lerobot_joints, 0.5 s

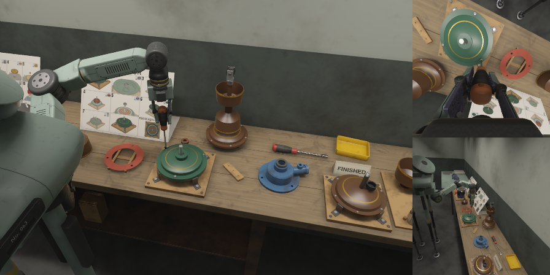R joints -33 109 73 100 68 102 -96, 661 -172 224, 0 0 -100, -39 92 0, 30. Torso joints 595. Base. Camera -224 -529 934, 74 16 -65, 22 -98 1
{"j1.pos": -32.5, "j2.pos": 109.4, "j3.pos": 73.3, "j4.pos": 100.3, "j5.pos": 67.7, "j6.pos": 102.0, "j7.pos": -95.7, "grip.pos": 25, "t1.pos": 595.2, "forward.pos": 0.0, "left.pos": 0.0, "turn_left.pos": 0.0}

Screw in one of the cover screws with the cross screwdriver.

{"j1.pos": -32.0, "j2.pos": 106.9, "j3.pos": 71.7, "j4.pos": 100.3, "j5.pos": 69.3, "j6.pos": 104.4, "j7.pos": -29.8, "grip.pos": 18, "t1.pos": 594.7, "forward.pos": 0.0, "left.pos": -0.2, "turn_left.pos": 0.0}
